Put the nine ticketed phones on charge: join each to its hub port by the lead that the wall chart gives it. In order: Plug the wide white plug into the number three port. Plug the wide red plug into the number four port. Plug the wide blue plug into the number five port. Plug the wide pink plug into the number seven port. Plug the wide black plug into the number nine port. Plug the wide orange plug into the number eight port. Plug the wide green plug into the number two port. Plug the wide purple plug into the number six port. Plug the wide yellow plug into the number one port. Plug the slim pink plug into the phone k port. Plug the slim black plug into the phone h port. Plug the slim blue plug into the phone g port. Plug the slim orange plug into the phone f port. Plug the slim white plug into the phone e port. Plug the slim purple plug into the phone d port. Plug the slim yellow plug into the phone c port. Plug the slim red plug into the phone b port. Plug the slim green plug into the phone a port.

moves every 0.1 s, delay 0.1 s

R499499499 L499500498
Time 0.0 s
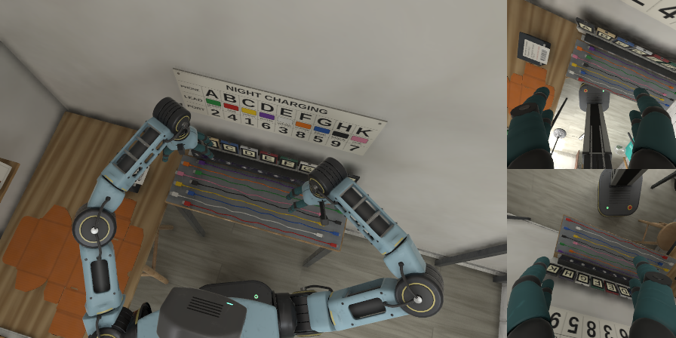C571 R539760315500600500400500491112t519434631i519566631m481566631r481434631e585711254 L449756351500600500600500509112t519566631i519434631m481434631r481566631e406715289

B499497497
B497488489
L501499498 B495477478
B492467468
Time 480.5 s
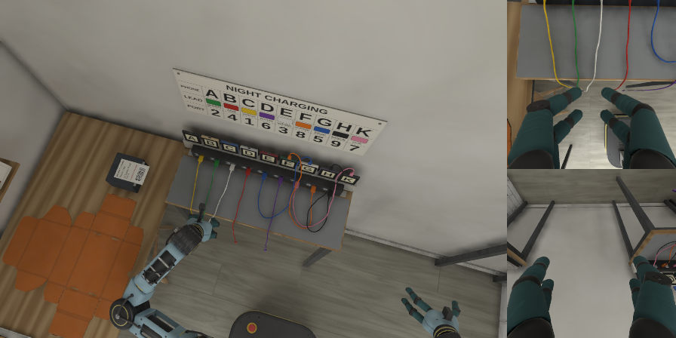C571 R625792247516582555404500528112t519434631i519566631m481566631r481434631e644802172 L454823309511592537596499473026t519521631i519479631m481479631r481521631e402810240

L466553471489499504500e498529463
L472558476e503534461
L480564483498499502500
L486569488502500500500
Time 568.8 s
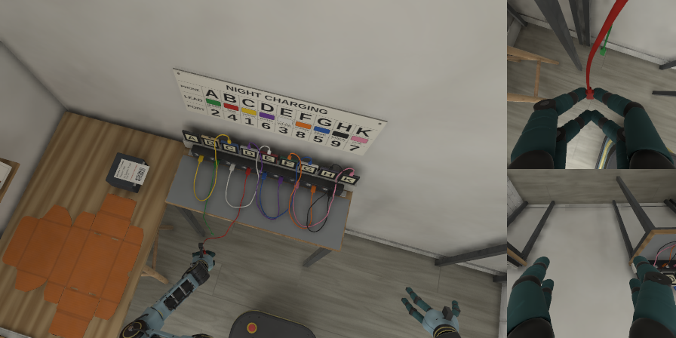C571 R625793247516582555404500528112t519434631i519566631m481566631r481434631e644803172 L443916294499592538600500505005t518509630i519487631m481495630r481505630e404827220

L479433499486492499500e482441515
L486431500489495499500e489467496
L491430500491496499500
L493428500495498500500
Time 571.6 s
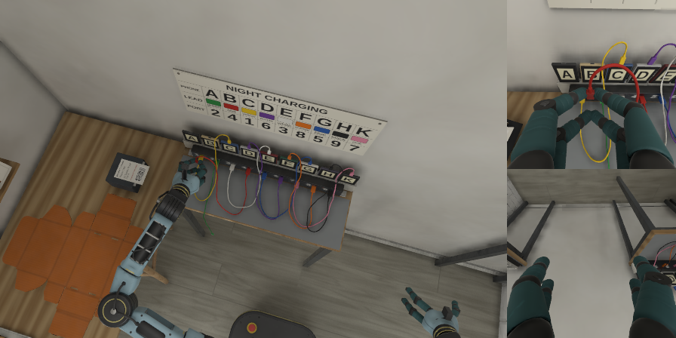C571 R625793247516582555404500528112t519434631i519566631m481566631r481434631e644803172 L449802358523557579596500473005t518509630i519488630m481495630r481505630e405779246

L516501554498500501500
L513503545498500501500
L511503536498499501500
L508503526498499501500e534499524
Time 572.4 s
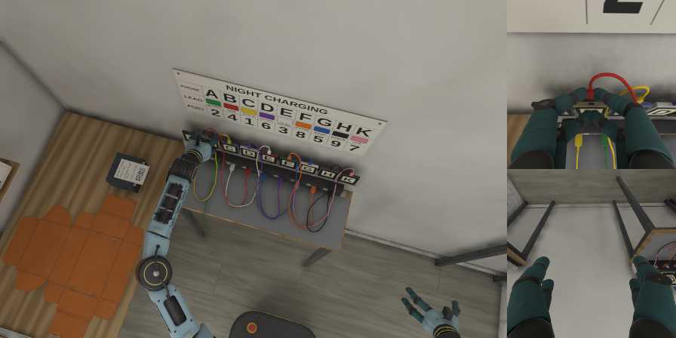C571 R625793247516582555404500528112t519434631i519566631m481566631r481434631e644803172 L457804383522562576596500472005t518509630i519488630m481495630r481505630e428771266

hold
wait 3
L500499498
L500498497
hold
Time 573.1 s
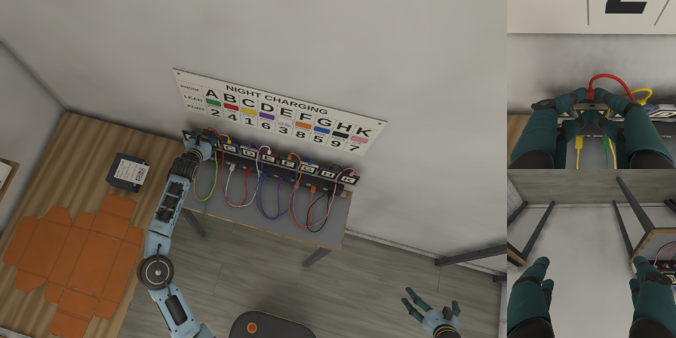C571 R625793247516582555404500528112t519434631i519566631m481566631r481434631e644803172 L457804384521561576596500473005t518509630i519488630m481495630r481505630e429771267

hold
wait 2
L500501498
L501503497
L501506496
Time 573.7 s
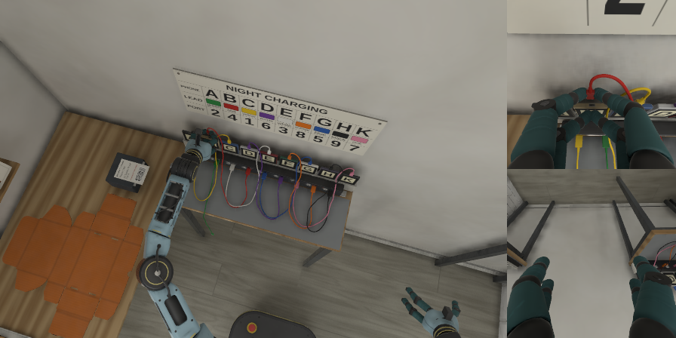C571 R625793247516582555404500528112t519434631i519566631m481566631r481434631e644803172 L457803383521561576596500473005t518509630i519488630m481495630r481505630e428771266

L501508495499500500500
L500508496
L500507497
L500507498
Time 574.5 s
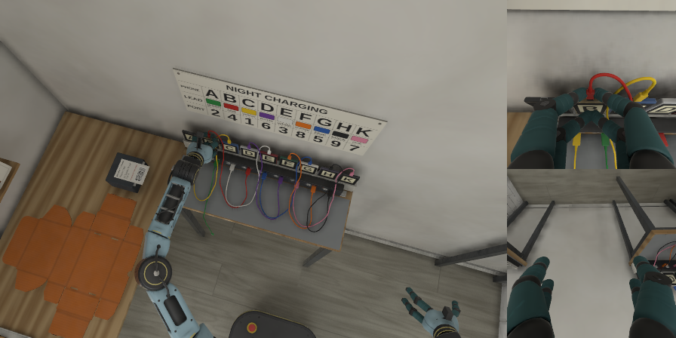C571 R625793247516582555404500528112t519434631i519566631m481566631r481434631e644803172 L457808382521562576596500473005t518509630i519488630m481495630r481505630e427772266

L500508501
L500508501e504499502
L500509501e505498502
L500509501
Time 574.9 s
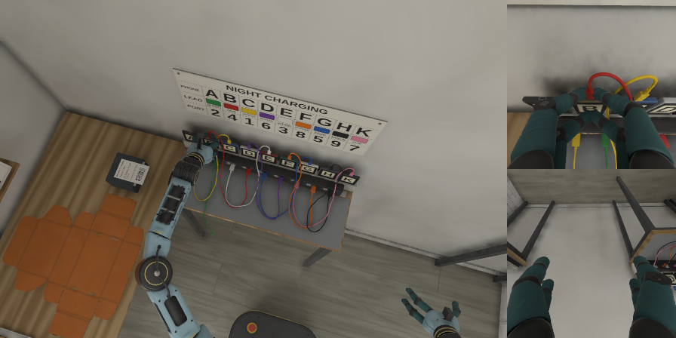C571 R625793247516582555404500528112t519434631i519566631m481566631r481434631e644803172 L457808382521561576596500473005t519508630i519487630m481495630r481505630e427772266

L500509501
L500510501
hold
L500510501
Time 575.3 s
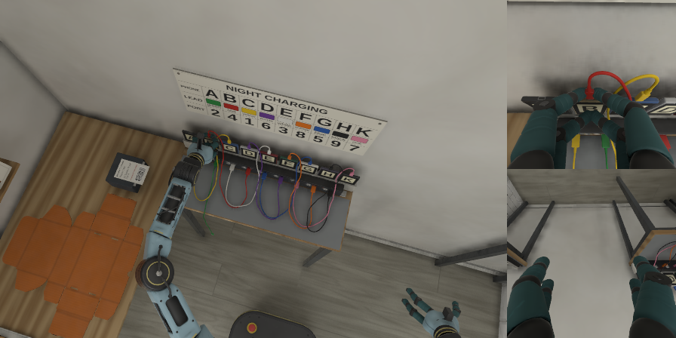C571 R625793247516582555404500528112t519434631i519566631m481566631r481434631e644803172 L457809383521561576596500473005t519508629i519487630m481495630r481505630e428772267

hold
hold
hold
hold
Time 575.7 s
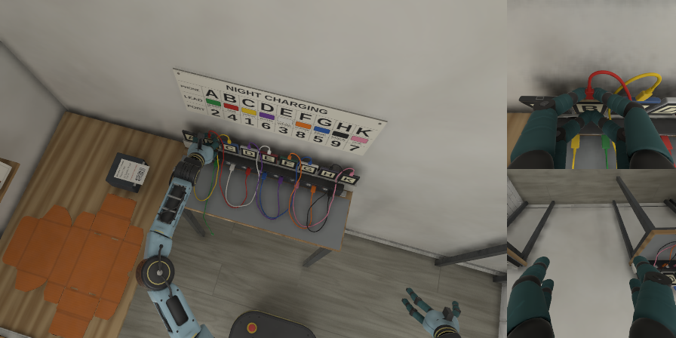C571 R625793247516582555404500528112t519434631i519566631m481566631r481434631e644803172 L457810383521561576596500473005t519508629i519487630m481495630r481505630e428772267

L499505499
L499503499
L499501498
L499500498
hold
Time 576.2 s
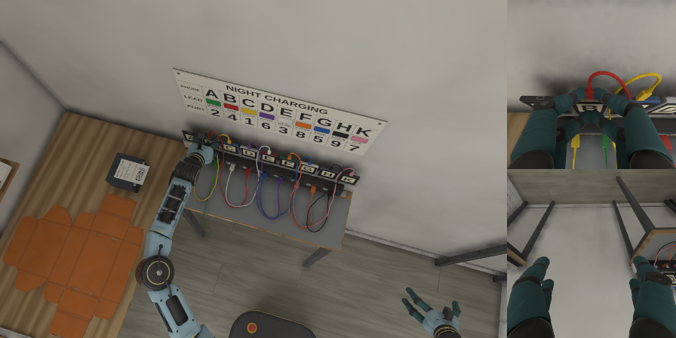C571 R625793247516582555404500528112t519434631i519566631m481566631r481434631e644803172 L457810383521561576596500473005t519508629i519487630m481495630r481505630e428772266

Lt500478488m500530478r500470478
Lt500486493i500526486m500521486r500479486
Lt500501499i500508496m500501497r500499497
Lt500511501i500494500m500486501r500514501
Lt500513502i500491501m500484502r500516502
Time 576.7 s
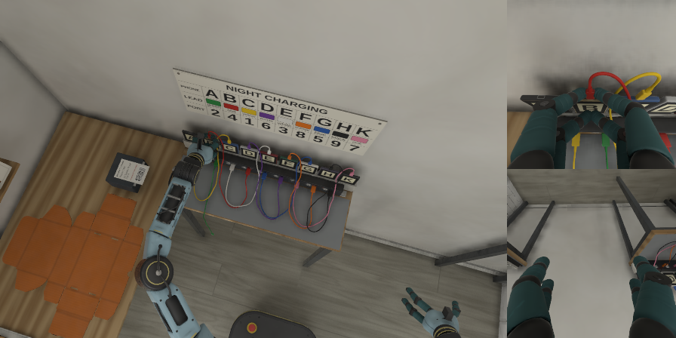C571 R625793247516582555404500528112t519434631i519566631m481566631r481434631e644803172 L457810382521562576596500473007t519510630i519487630m481494629r481506629e428771266

Lt500512502i500490501m500486502r500514502
Lt500506501i500494501
Lt500501500i500498500
hold
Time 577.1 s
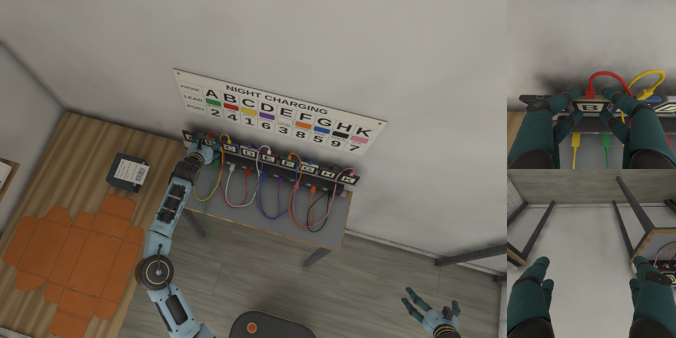C571 R625793247516582555404500528112t519434631i519566631m481566631r481434631e644803172 L457810383521562575596500473028t519522631i519478631m481480631r481520631e428771266

hold
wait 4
L499498495
L498498491
L494496482
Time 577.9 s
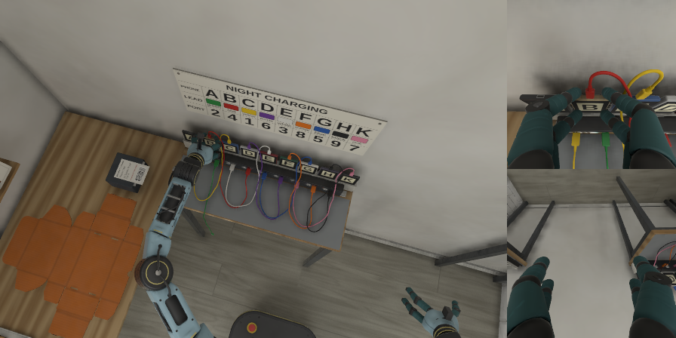C571 R625793248516582555404500528112t519434631i519566631m481566631r481434631e644803172 L457810382521562576596500473027t519522631i519478631m481479631r481521631e428771266

L491495472
L488493460
L487492450499500501500
L487492443496500501500
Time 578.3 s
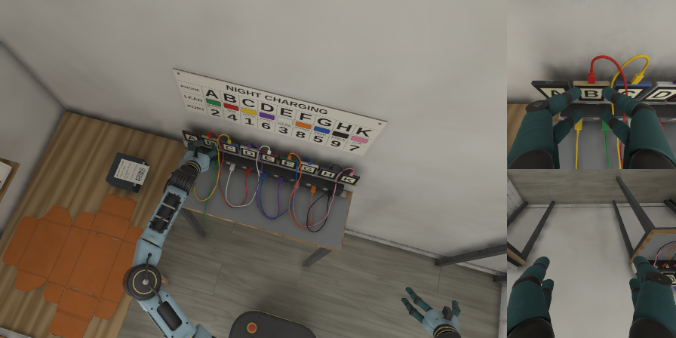C571 R625793248516582555404500528112t519434631i519566631m481566631r481434631e644803172 L455809375521562576596500473027t519522631i519478631m481479631r481521631e421769260

L488492439492500502500
L490492439486500503500
L491493439481501504500
L492493440478501505500
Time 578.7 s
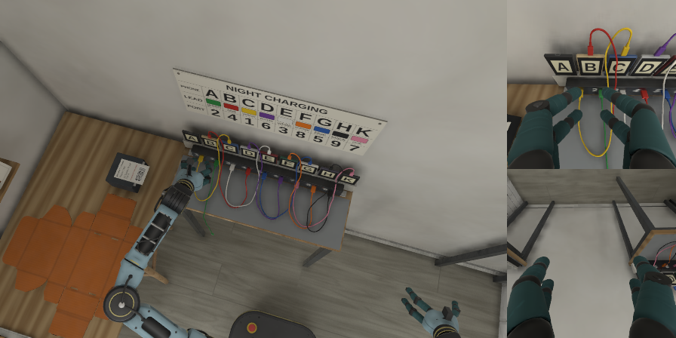C571 R625792247516582555404500528112t519434631i519566631m481566631r481434631e644803172 L450806355519568571596500473027t519522631i519478631m481479631r481521631e409770247

L493495440476501506500
L493499441476500506500
L493506443477500506500
L493519444480500506500
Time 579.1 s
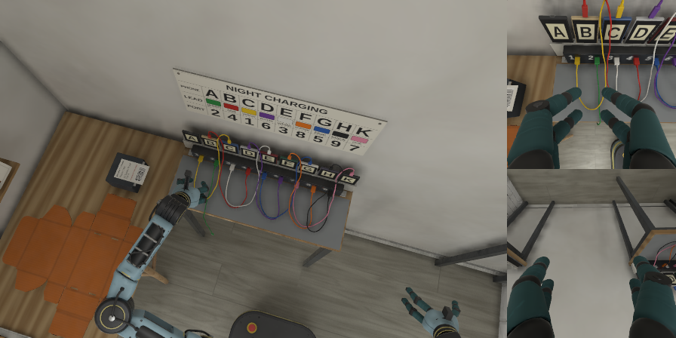C571 R625793247516582555404500528112t519434631i519566631m481566631r481434631e644803172 L448805336515584553596500473027t519522631i519478631m481479631r481521631e404772241

L493531446482500505500
L493541448484500504500
L493548449485500504500
L493552450486501504500e492573489
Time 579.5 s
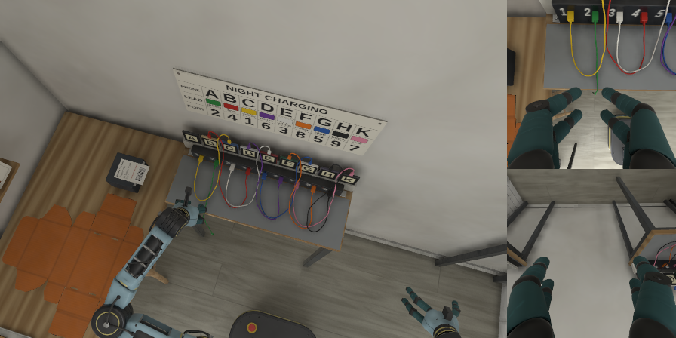C571 R625793247516582555404500528112t519434631i519566631m481566631r481434631e644803172 L445815319511592537596500473027t519522631i519478631m481479631r481521631e400781237

L494554452488501504500
L494557456490500503500
L494560463493499502500
L496565472
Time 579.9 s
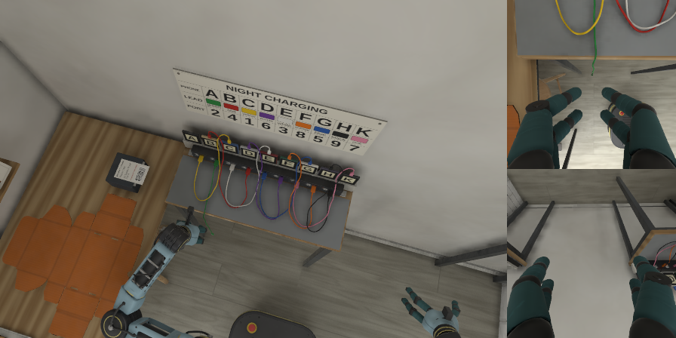C571 R625793247516582555404500528112t519434631i519566631m481566631r481434631e644803172 L444830306508596527596500472027t519522631i519478631m481479631r481521631e399805233

L497568481499500501500
L499571488502500500500e508535466
L500572492505500499500e508529465
L500573495506500499500
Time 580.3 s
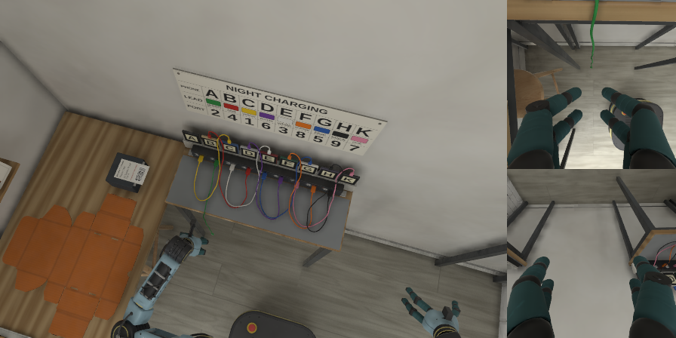C571 R625793247516582555404500528112t519434631i519566631m481566631r481434631e644803172 L443854299508596525596499472027t519522631i519478631m481479631r481521631e401821224

L500573496507500498500
L500573498510500498500
L501573501513500497500
L502573504516500496500e518524468
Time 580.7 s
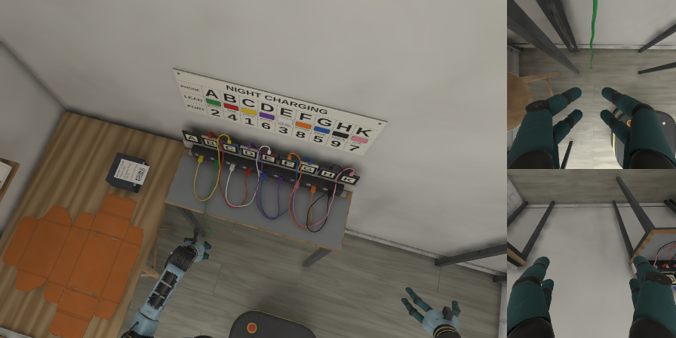C571 R625793247516582555404500528112t519434631i519566631m481566631r481434631e644803172 L443877299510594533596499472027t519522631i519478631m481479631r481521631e404829213

L503572507519500495500e521525470
L503572509521501494500e524525475
L503570511521502494500e524524483
L503567514519505494500
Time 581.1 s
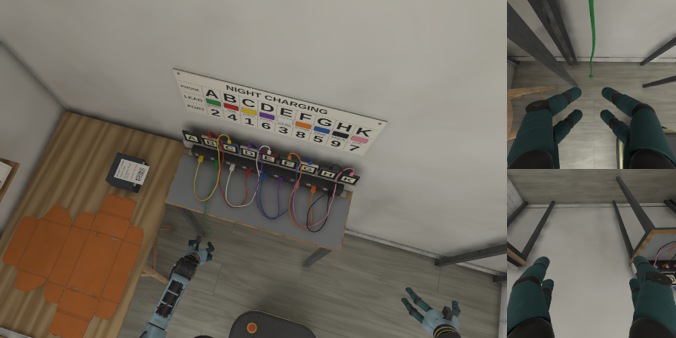C571 R625793247516582555404500528112t519434631i519566631m481566631r481434631e644802172 L444900302516585550596499472027t519522631i519478631m481479631r481521631e411837205

L504564517517508494500
L503557519514511494500
L502548519511512494500
L497535516508510496500e487482554
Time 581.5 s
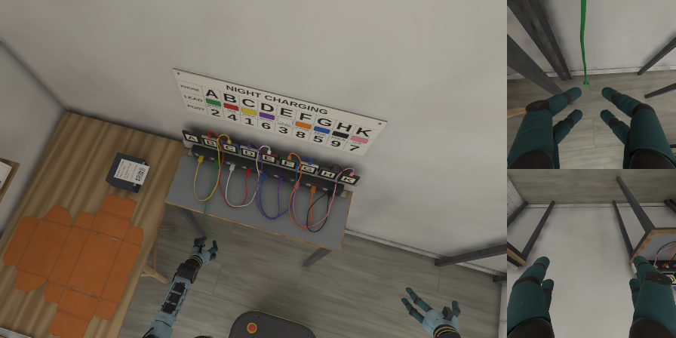C571 R625793247516582555404500528112t519434631i519566631m481566631r481434631e644803172 L447918307526575561593497464027t519522631i519478631m481479631r481521631e415842208

L488524513505506499500e491483545
L485513509503502502500e495489528
Le497494515
L493502502501500501500e499497506
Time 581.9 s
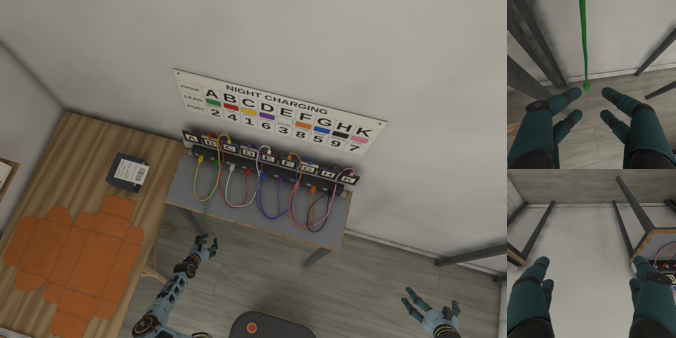C571 R625793248516582555404500528112t519434631i519566631m481566631r481434631e644803172 L447928312534570563589497455027t519522631i519478631m481479631r481521631e412838222

Le500499503
L499500500
hold
hold
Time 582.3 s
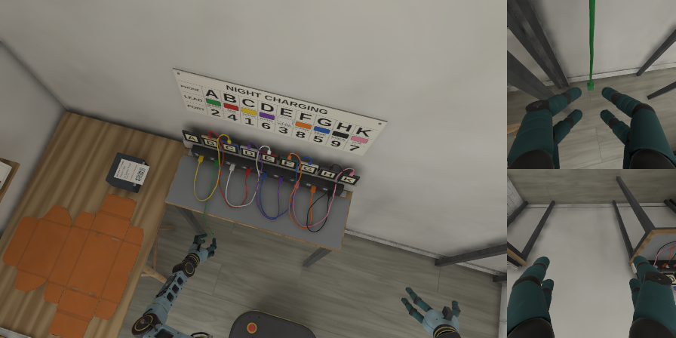C571 R625793247516582555404500528112t519434631i519566631m481566631r481434631e644803172 L446928312534570563589498455027t519522631i519478631m481479631r481521631e412837224

hold
L501502502501499500500
L502504504502499500500
L504509508504498499500
L505512510505496499500
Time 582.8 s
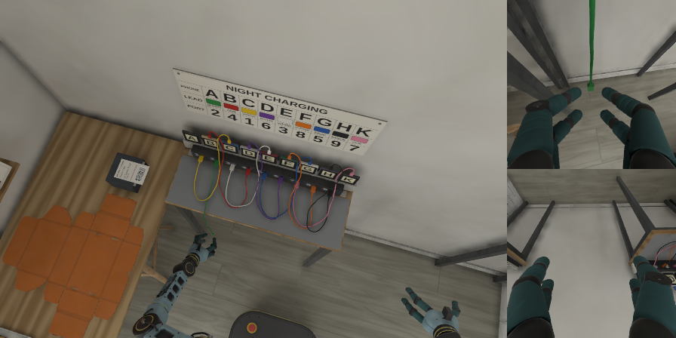C571 R625793247516582555404500528112t519434631i519566631m481566631r481434631e644803172 L446928313534569564589498455027t519522631i519478631m481479631r481521631e413838224

L505514510505496499500
L504513509505496499500
L503510506
L502506502502498500500
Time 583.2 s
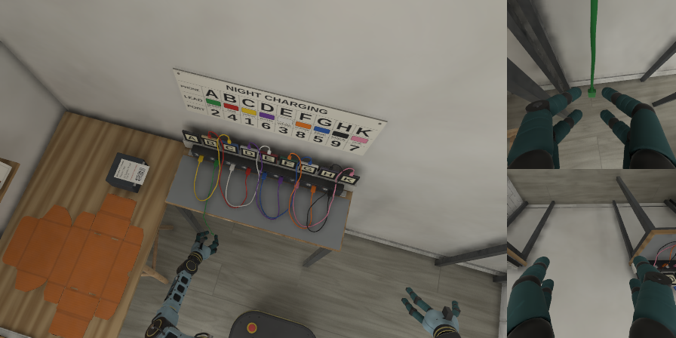C571 R625793247516582555404500528112t519434631i519566631m481566631r481434631e644803172 L447932317532565569591499458027t519522631i519478631m481479631r481521631e422847221

hold
L500501500
hold
hold
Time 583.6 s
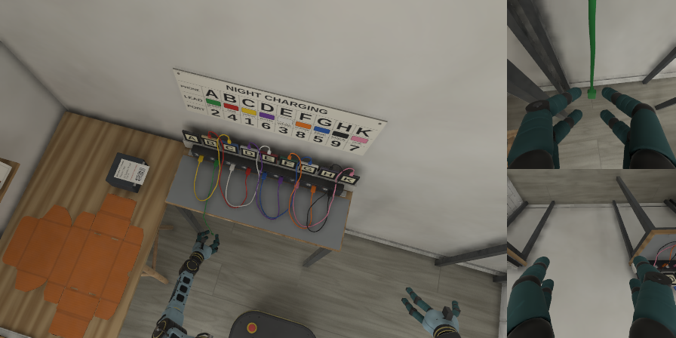C571 R625793247516582555404500528112t519434631i519566631m481566631r481434631e644803172 L448934318531564570592500460027t519522631i519478631m481479631r481521631e426850220

hold
Lt500495500i500504500m500505500r500495500
hold
Lt500495500i500504500m500505500r500495500
Lt500494500i500504500m500505500r500495500
